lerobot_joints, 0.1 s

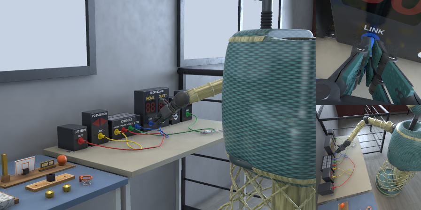R joints 87 48 73 103 30 46 77, 900 -197 62, 77 13 -62, 16 -99 0, 5. Torso joints 621. Base. Camera -851 1316 515, 75 -65 -15, -66 -75 0
{"j1.pos": 87.1, "j2.pos": 48.0, "j3.pos": 72.9, "j4.pos": 103.3, "j5.pos": 29.8, "j6.pos": 45.7, "j7.pos": 77.2, "grip.pos": 4, "t1.pos": 620.8, "forward.pos": 0.0, "left.pos": 0.0, "turn_left.pos": 0.0}

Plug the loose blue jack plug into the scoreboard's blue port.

{"j1.pos": 86.4, "j2.pos": 47.6, "j3.pos": 73.5, "j4.pos": 102.1, "j5.pos": 27.6, "j6.pos": 44.8, "j7.pos": 78.1, "grip.pos": 0, "t1.pos": 620.8, "forward.pos": 0.1, "left.pos": 0.0, "turn_left.pos": 0.0}
